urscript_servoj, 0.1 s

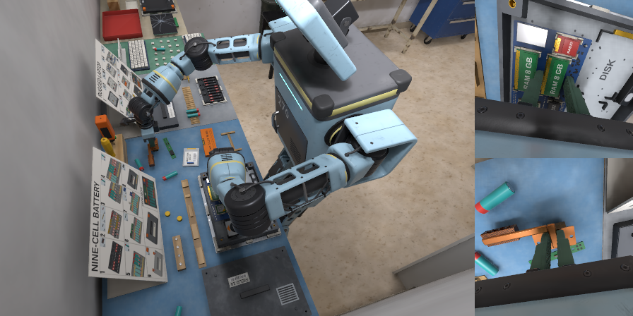R joints 89 28 -104 58 -90 68 31, 577 -268 50, 0 -2 -100, 1 -100 2, 11. L joints 99 14 -121 109 76 -61 9, 331 41 51, -1 -1 -100, -100 0 1, 34. Torso joints 503. Base. Camera 475 556 988, -21 -55 -81, -96 29 5
servoj([1.5582, 0.4955, -1.8159, 1.0166, -1.5655, 1.1869, 0.5389]) # right
rq_move(229) # right
servoj([1.7208, 0.2470, -2.1162, 1.9015, 1.3286, -1.0577, 0.1578]) # left
rq_move(176) # left
set_torso([0.503])
set_base([0.000, 0.000, 0.0000])

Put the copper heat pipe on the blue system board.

servoj([1.6261, 0.5246, -1.8179, 1.2091, -1.5841, 1.2340, 0.6965]) # right
rq_move(255) # right
servoj([1.7818, 0.2828, -2.0802, 1.9218, 1.4019, -1.0859, 0.1394]) # left
set_base([0.000, 0.000, 0.0003])
